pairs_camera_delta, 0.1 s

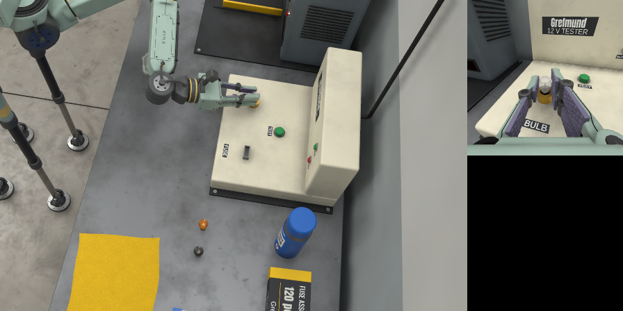R 46 -164 1352, 95 3 30, 11 89 -44, 20. Camera 1230, 8 -45 -89

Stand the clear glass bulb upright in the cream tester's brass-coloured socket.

position x=+0 y=+0 z=+0 grip=+16
